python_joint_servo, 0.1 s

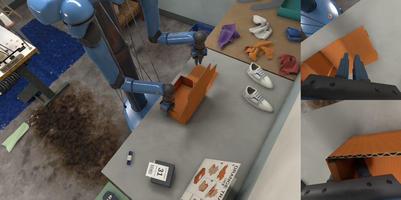R joints -25 -3 94 -12 -96 22, 384 -125 851, 1 -23 -97, -4 97 -23, 28. L joints 12 -9 119 0 -110 -51, 366 276 951, 0 -1 -100, 63 77 -1, 15. Torso joints 800. Base. Camera 805 -537 2030, -42 31 -85, 77 62 -15
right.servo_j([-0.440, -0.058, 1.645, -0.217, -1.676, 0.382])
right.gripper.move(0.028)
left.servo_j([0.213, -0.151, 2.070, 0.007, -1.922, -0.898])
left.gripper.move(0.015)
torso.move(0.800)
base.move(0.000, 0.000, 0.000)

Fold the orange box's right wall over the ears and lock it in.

right.servo_j([-0.451, -0.055, 1.626, -0.236, -1.669, 0.394])
right.gripper.move(0.022)
left.servo_j([0.302, -0.140, 2.045, 0.000, -1.901, -0.841])
